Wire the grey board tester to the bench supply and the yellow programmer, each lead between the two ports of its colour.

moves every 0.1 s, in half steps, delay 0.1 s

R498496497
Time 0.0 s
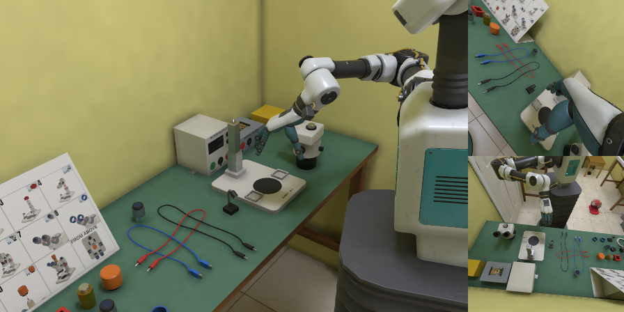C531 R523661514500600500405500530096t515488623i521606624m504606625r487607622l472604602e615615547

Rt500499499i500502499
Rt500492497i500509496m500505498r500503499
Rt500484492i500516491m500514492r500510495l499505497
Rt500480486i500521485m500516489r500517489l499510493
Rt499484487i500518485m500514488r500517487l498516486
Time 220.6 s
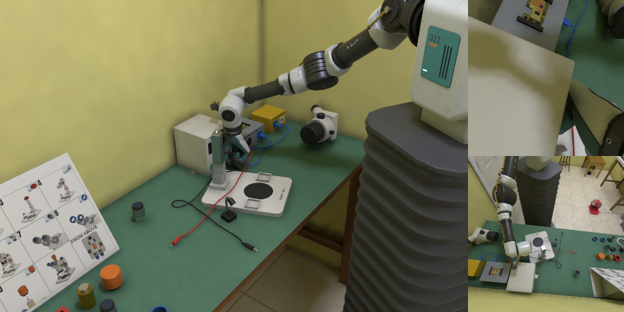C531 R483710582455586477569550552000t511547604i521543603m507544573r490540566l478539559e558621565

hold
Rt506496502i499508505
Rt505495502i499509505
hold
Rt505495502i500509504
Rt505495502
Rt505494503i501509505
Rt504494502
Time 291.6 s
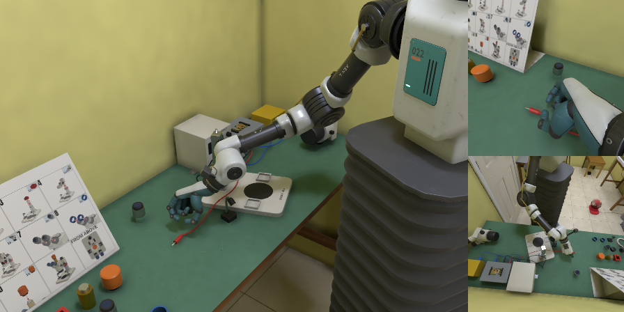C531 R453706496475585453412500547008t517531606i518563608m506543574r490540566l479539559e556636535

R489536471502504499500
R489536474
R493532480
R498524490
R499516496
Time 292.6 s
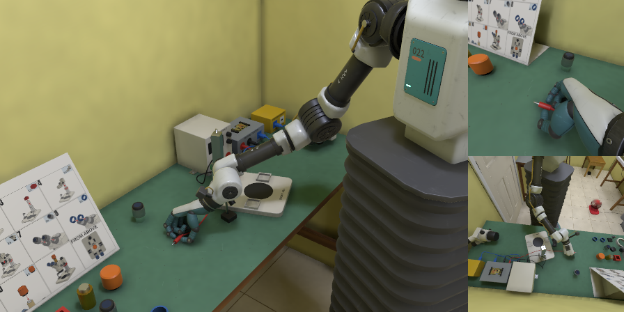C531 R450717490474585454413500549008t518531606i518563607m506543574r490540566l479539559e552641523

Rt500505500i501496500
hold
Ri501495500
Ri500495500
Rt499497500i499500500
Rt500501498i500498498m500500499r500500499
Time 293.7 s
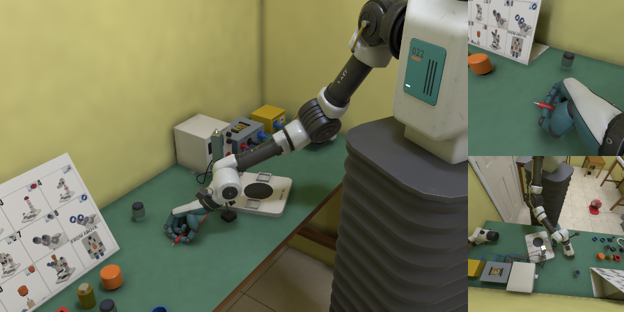C531 R450717490474585454413500549000t518535605i519557607m507543571r490540563l479539556e551641523

R503484498t500506498m500500497r500500497l500500498
R502468499t501505498i501495498m500500497r500500497l500500498
R499450498t501503499i501497499m500500497l500500498
R500450497m500500497r500501498l500501498
R502458496
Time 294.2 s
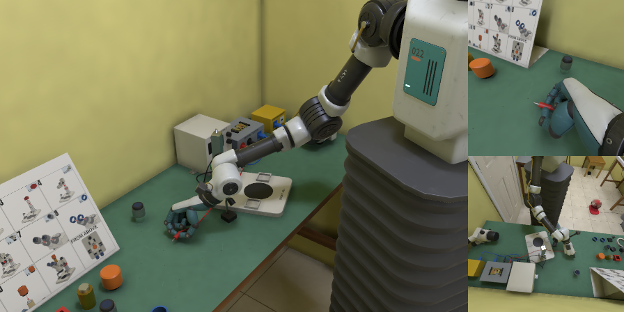C531 R450712490474585454413500549000t518535606i519557607m507543566r490540559l479540553e553640526

R503474498i500496498m500501498l500501499
Rr499501499l500501499
hold
hold
R502484506497504500500t500507496i501493496m500500501r500501500l500500501
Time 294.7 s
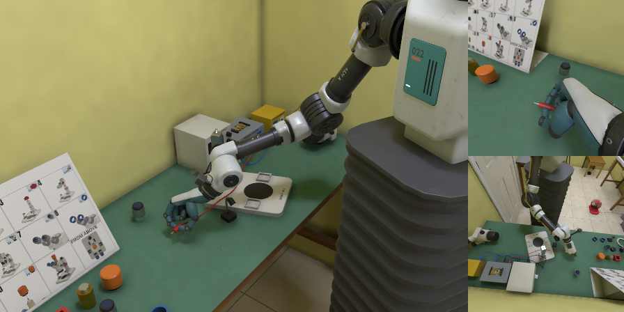C531 R450707490474585454413500549001t518535606i518557608m507544563r490542557l478542551e554639529

R505470514495508496500t501511494i502489494
R512446528491516491500t502513493i503488493
R518428539488524486500t502513493i503487493m500501499r500501499l500500499
R522410548487530485500t502515492i503486492
R526404550486532483500t502518490i504484489
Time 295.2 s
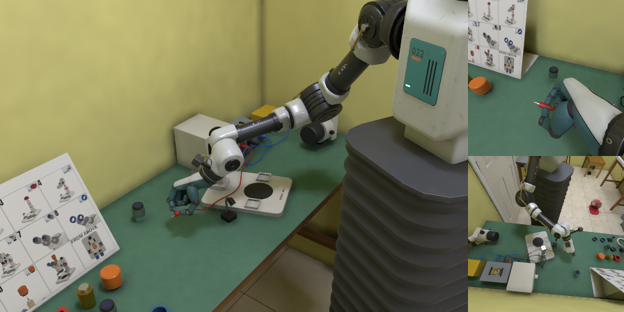C531 R453696497473584452421509560000t518536606i519556607m507545563r490543557l478542551e555634538

R529408545488534484500t502521488i504481487
R533416543493536483500t503523485i505479484
R538432540497538485500t504525483i506477482
R541448537500538486500t504527480i506475479
R547464535501538484500
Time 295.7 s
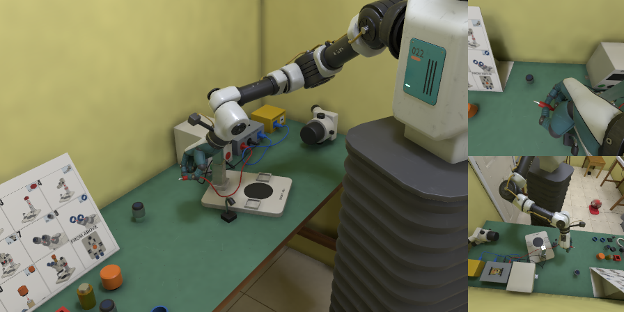C531 R461675510469584456448523582000t518537606i519557608m507545563r490543556l478542551e552613558

R551472535506538484500t504526480
R554480535507538483500
R557482536508538484500
R559484535508538484500
R559484535508538484500
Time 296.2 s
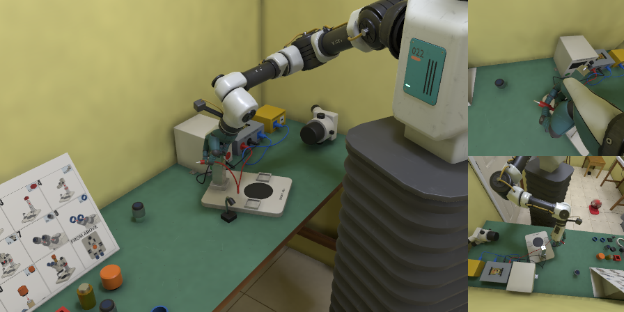C531 R475670520468590471480523595000t518537606i519557608m507545563r490543556l478542551e550603563

R556486539511538485500
R554490545511538485500
R551498552511538488500
R550510560510540493500
R548530569510538503500t504524482i506475480
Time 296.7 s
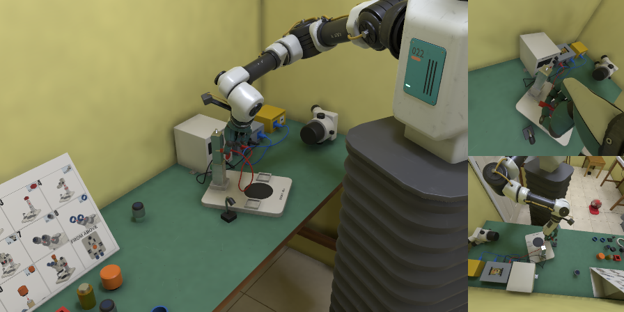C531 R488670533471595490515515598000t518537606i519557608m507545563r490543556l478542551e549594566

R546546575508536511500t503522484i505477482m500500499
R540558582507532520500t503518488i505481486m500500498r500501498l500501499
R531562586506528525500t502514491i503484489
R523562592504526529500t502517489i504482487r500500499
R516560596501526529500t503520487i505480485m500500501
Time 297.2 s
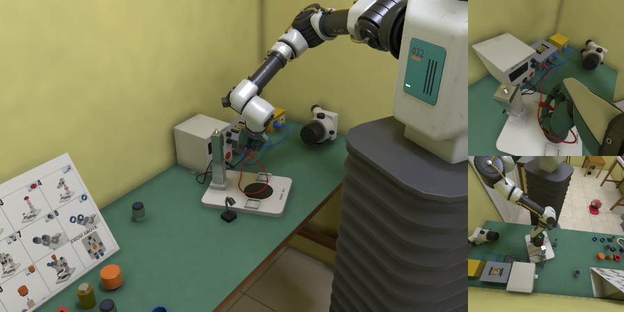C531 R496683552456590503537515592000t518537606i519557608m507545561r490544555l477543550e551588569

R509562599497524527500t503523484i505477482r500500501l501499501
R502562594493524522500t504525482i506476480
R497566590490524514500t504526480i507475478
R492566576489522505500
R493560556490516500500
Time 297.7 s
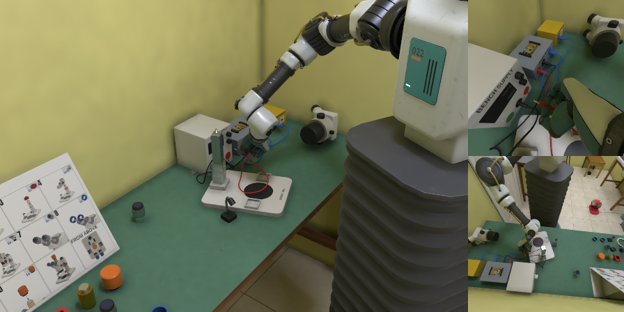C531 R496699577441580510552528581000t518537606i519557608m507545562r490543556l478542551e559595570

R493550539493512497500
R493534525495508496500
R495522513498506497500
R498510504499504498500t503524482i506476479
Rt503521486i505478483m500500499r499500499l500501499
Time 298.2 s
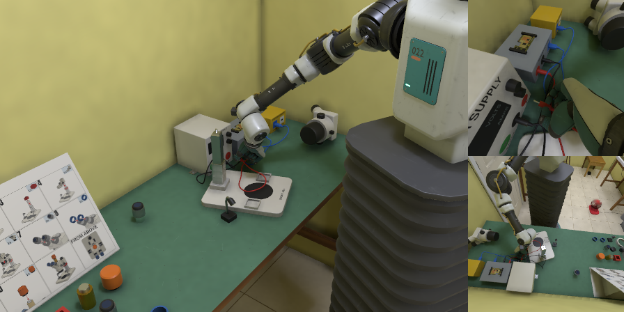C531 R495710586444582511559531575000t518537606i518557608m507545562r490544556l478542551e562609564

Rt502517490i504482487m500501498r499501498
Rt501513493i503485490l500501499
Rt501512493i503486491m500499500
R497496500499500498500m500499501r500500501l501500501
R494498499496498498500
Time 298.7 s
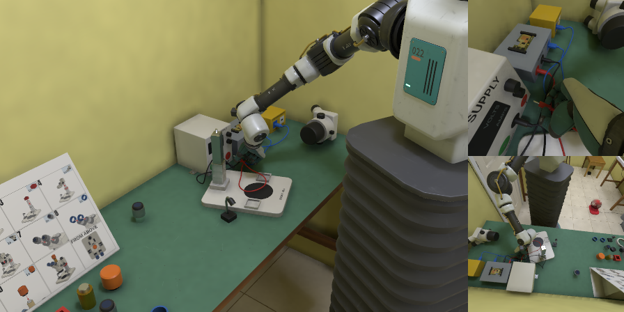C531 R495711586444582511560531574000t518536606i519556608m507545561r489544555l478543550e562609564

R490498502491496494500
R485500506486494490500
R481500508486494490500
R485500506491494494500
R492498503
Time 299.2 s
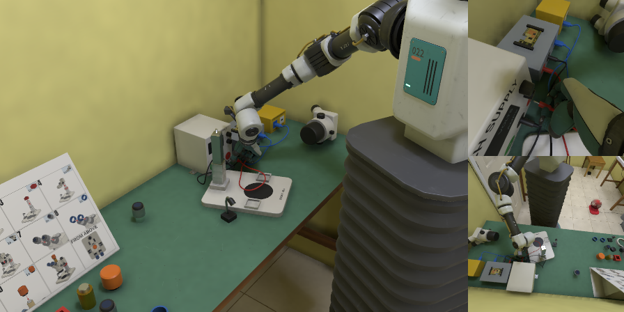C531 R491712587449586500558534574000t518536606i519556608m507545561r490544556l478543551e560609563

R496496501
R499496498
hold
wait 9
R500494500
R500494503
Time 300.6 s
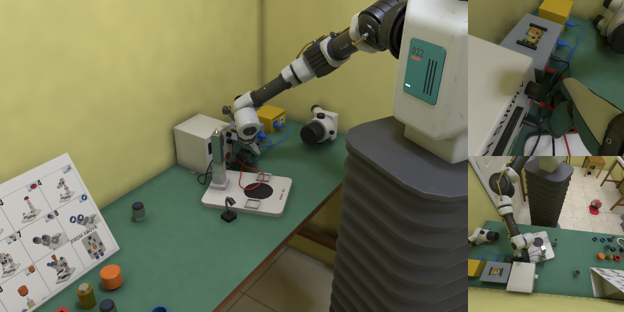C531 R491712587450586500558534574000t518536606i519556608m507545561r490544556l478543551e559609563

R496494505
R493494505
R492496503
R494496502
hold
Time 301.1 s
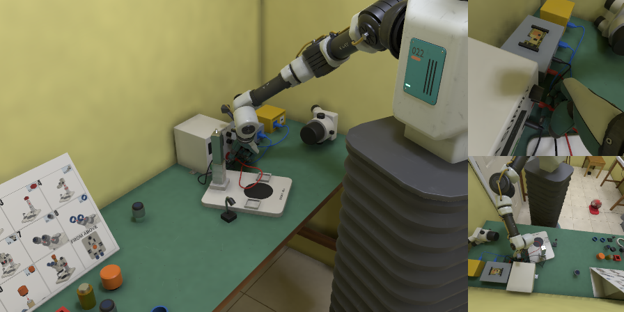C531 R490711589450586500558534574000t518536606i519556608m507545561r490544556l478543551e559610563

Rt502517490i503484489m500500501r500499500l500499500
Rt502519488i504481487
Rt503522486i505479485
Rt504524483i505477482
Rt505527480i506475479
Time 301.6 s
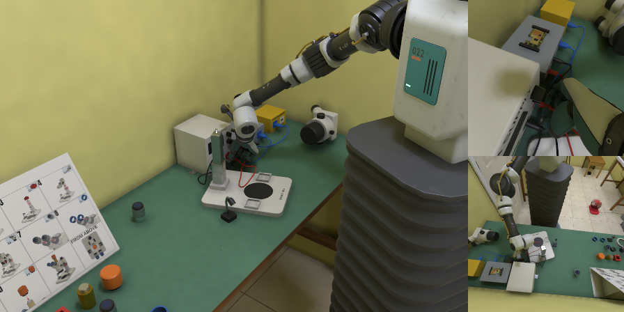C531 R489711589449586500558534574000t517536606i519556608m507545562r490543556l478542551e558610562

Rt505528479i507474478
hold
hold
hold
hold
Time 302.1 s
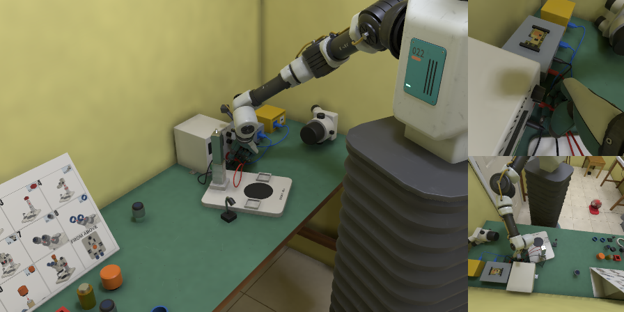C531 R489711589449586500558534574000t517537606i518557608m507545562r490543556l478542551e558610562

hold
hold
R497496502500502500500
R492496506499504498500
R487496506499506498500
R487494506498510497500
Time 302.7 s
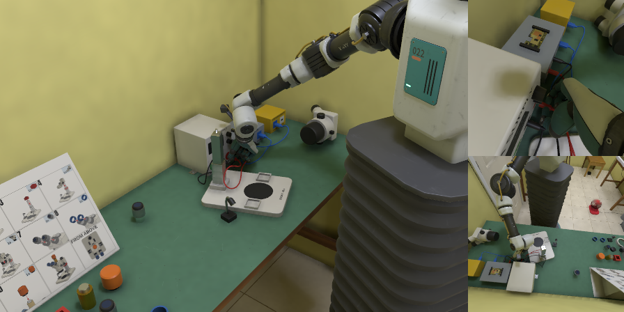C531 R489711590450587500559534573000t517537606i518557608m507545562r490543556l478542551e557611562

R486494508498510497500
R486494508498510497500
R486494508499508498500
R485494510500506500500
R487494509500504500500
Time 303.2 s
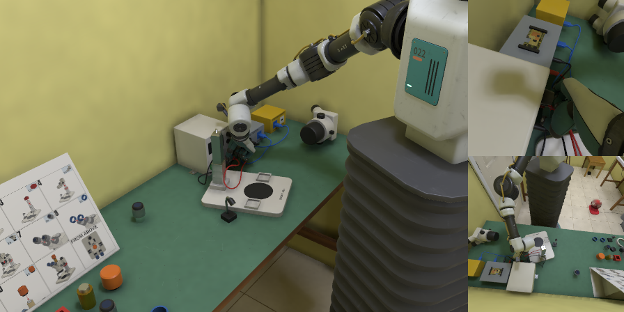C531 R487711591452588502565534568000t515537606i518557608m507545562r490543556l478542551e555612560

R487494509500502500500
R485494510
hold
hold
hold
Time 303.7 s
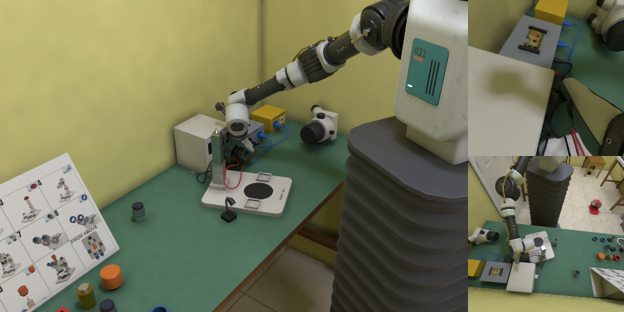C531 R487711591452588503567534566000t514538605i518557608m507545562r490543556l478542551e554613559

R485494510
hold
hold
hold
R496498501501494502500
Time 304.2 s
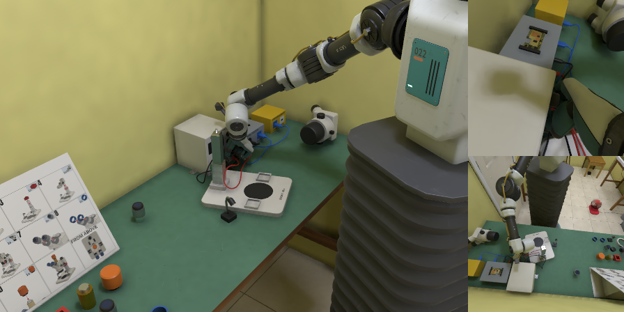C531 R486711591452588503567534566000t513538605i518557608m507545562r490543556l478542551e554613559

R496496501504490502500
R498498501505486504500
R502498499505486504500
R502498496502488503500
R502498496501492502500
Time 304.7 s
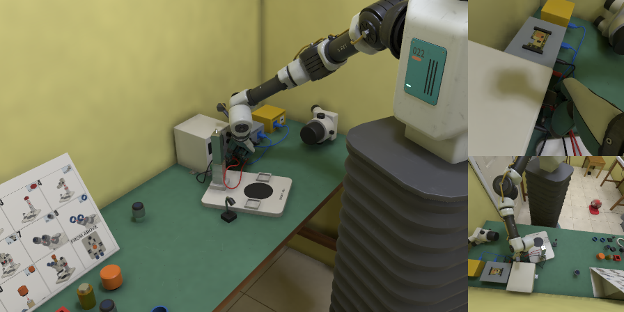C531 R487711591450587501560534572000t515538605i518557608m507545562r490543556l478542551e556612561

R502498496
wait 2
Rt503515491i503484491
Rt499500500i500499500
Rt500498500i500502500
Rt500496500i499504499
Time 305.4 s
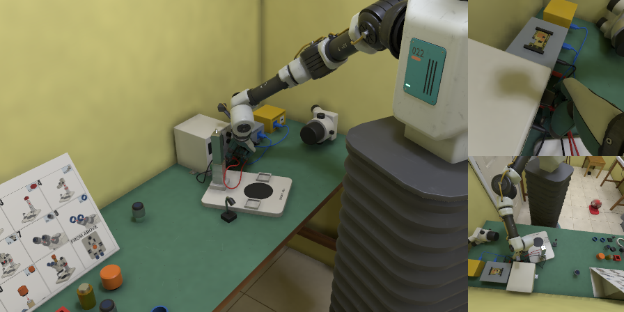C531 R487711591450586500558534574001t515535606i518558609m507545562r490543556l478542551e557611561

Ri499503500
hold
R500492497i500501500m500500501
R503486498t501501500m500499505r500499502l500499501
R512476499m500499506r500498506l501498505
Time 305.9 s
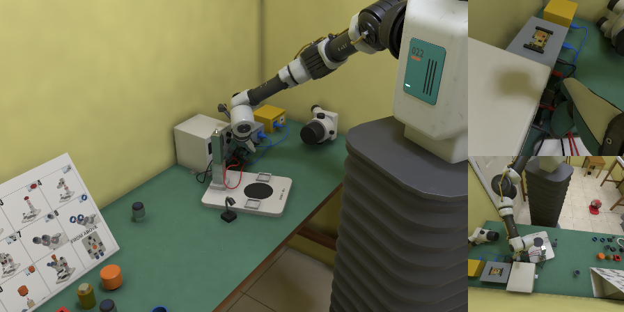C531 R487711591450586500558534574006t516532606i518561608m507545563r490543556l478542551e557611561

R524464500m500500506r500499505l501499504
R532454500t501500501m500500506r500497504l501499506
R536452499m500499505r500498504
R532458497m500500502l501499504
R524468496m500500502
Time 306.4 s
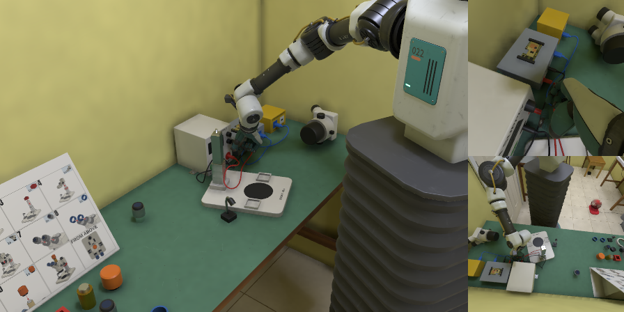C531 R495701591449586500558534574004t517533607i518561608m507544573r490539564l479539559e557593570

R512482496r500501501
R506490498r500501501
Rr500501501
hold
R500496497
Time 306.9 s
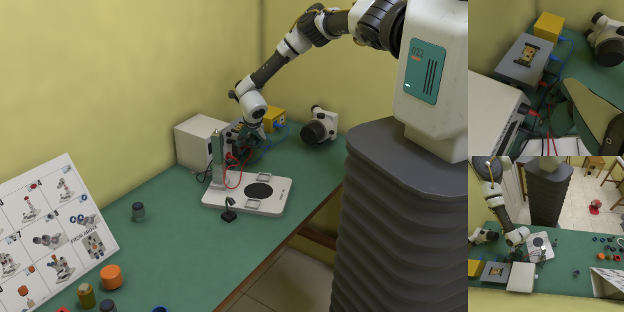C531 R496699591449586500558534574005t517533607i518561608m507544574r490540566l479539560e555589570

Rt500494500i499506500
R501496494497502500500t499484501i498517500
R501496492494508499500t496479508i497520507
R501494484487516499500i498515508
R501494477483524500500t498492504
R500494473478528501500t500497501
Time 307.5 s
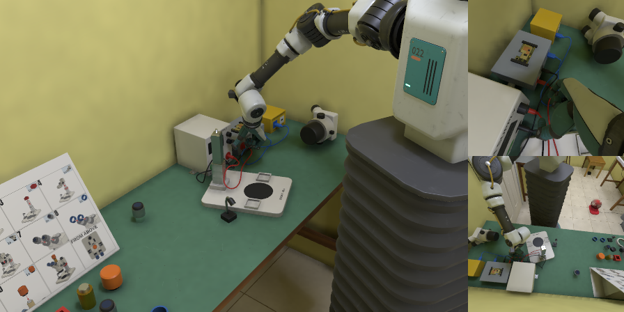C531 R496699589450586498564538567036t514512614i515583615m507544574r490540566l479539560e555588570

R499492471477530499500
R498490470474532498500t501499501
R495490469473532497500
R496490471473530500500
R496490471473530500500
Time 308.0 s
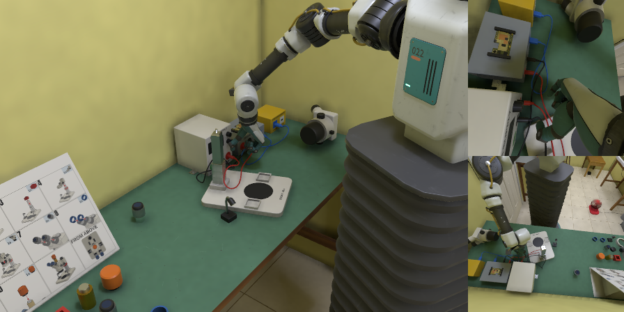C531 R496698582450586494579548538039t515510615i515584616m507544574r490540566l479539560e555589570

R496488471473530500500
R497488468473530500500
R499486471474530498500
R499486474473530497500
R498488472472530498500
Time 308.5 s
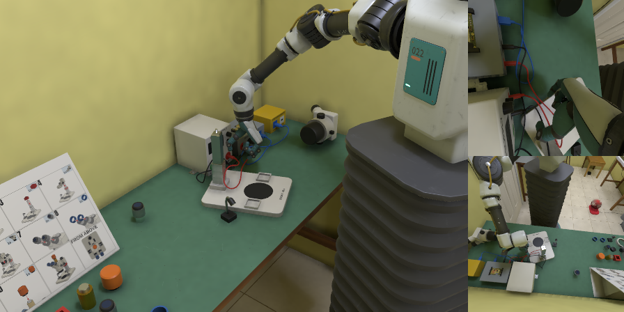C531 R495696575449585487585552503039t515510615i515584616m507544574r490540566l479539560e556590570

R499488471472530498500
R500488473472528498500
R499486474472528498500
R500488476472530498500
R503488476472530498500
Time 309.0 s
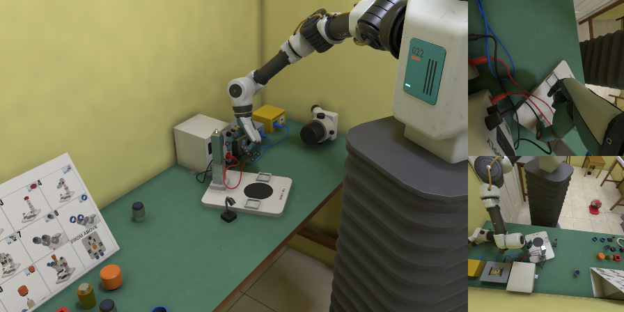C531 R494694569447582480584547472039t515510615i515584616m507544574r490540566l479539560e558593570

R501488477473528500500
R503488476473528500500
R502490479472530498500
R503490480472530498500
R502490479472528498500
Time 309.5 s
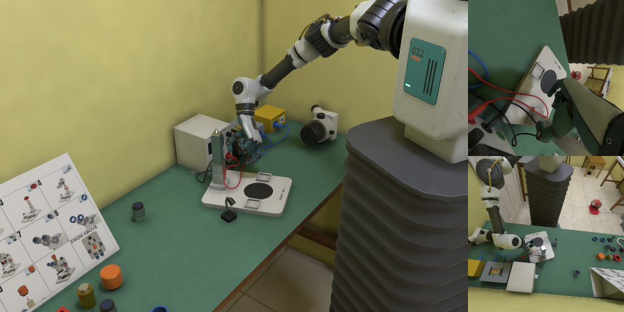C531 R494692563442578475571533438039t515510615i515584616m507544574r490540566l479539560e562598569

R502488479472528498500
R502490482472528498500
R503490483472530498500
R503492483472530498500
R502492482472528498500
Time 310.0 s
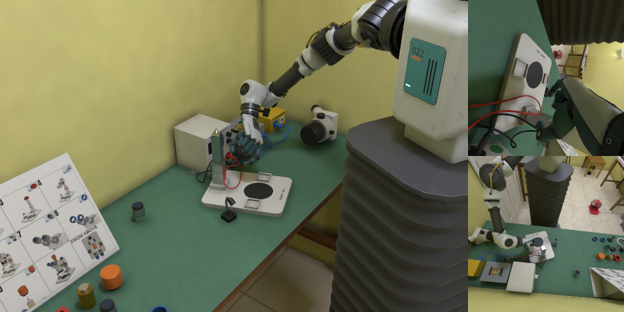C531 R495691559438573471555515418039t515510615i515584616m507544574r490540566l479539560e566602568

R500492483472528498500
R501492484472528498500
R502492486472530498500
R502494486473530500500
R501494487472530498500
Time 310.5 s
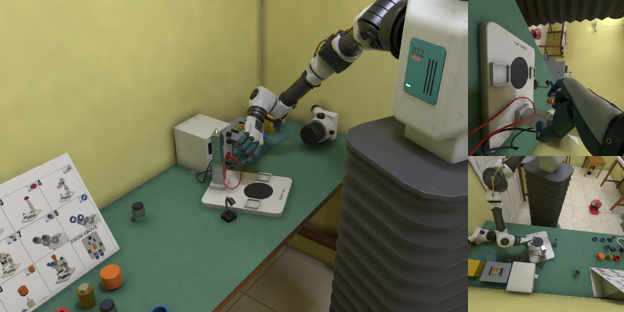C531 R495689556431566470530489405039t515510615i515584616m507544574r490540566l479539560e573609566

R499494488472528498500
R499494488470528499500
R501494487471528501500
R501494487470528499500
R500496490472528498500
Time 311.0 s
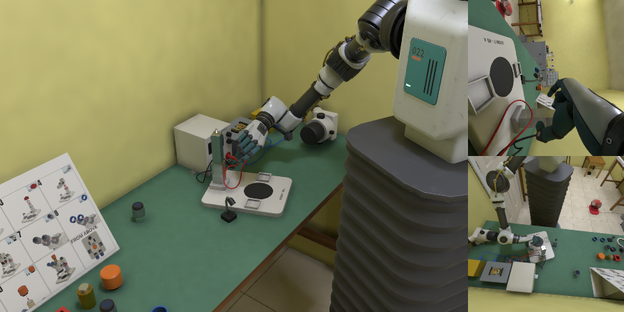C531 R495689554425560472506465407039t515510615i515584616m507544574r490540566l479539560e579614563

R498496490470528499500
R499496491470528499500
R499496491471526501500
R499494491471526501500
R499494491470528499500
